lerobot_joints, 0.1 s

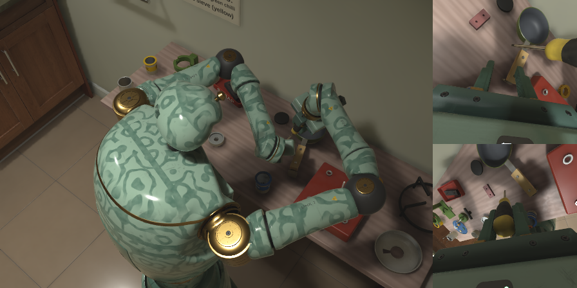R joints 111 25 -94 98 -98 83 49, 479 -9 230, 5 35 -94, -2 -94 -35, 28. L joints 102 1 -104 109 113 -131 26, 429 8 128, 51 31 -80, 72 -66 21, 40. Torso joints 328. Base. Camera -176 -598 1308, 31 51 -81, 83 -56 -4
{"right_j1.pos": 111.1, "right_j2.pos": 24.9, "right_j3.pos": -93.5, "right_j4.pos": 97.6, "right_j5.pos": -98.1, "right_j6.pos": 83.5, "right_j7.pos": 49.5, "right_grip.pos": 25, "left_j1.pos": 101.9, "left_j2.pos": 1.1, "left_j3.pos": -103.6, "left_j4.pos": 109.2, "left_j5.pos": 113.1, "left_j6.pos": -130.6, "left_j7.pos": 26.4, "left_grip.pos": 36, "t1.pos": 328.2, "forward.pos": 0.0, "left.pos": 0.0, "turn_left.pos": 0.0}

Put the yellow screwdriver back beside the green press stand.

{"right_j1.pos": 108.3, "right_j2.pos": 27.7, "right_j3.pos": -91.3, "right_j4.pos": 99.8, "right_j5.pos": -97.5, "right_j6.pos": 79.2, "right_j7.pos": 48.5, "right_grip.pos": 0, "left_j1.pos": 102.7, "left_j2.pos": 8.0, "left_j3.pos": -100.1, "left_j4.pos": 114.5, "left_j5.pos": 112.8, "left_j6.pos": -126.6, "left_j7.pos": 29.4, "left_grip.pos": 36, "t1.pos": 328.1, "forward.pos": 0.0, "left.pos": 0.0, "turn_left.pos": 0.0}
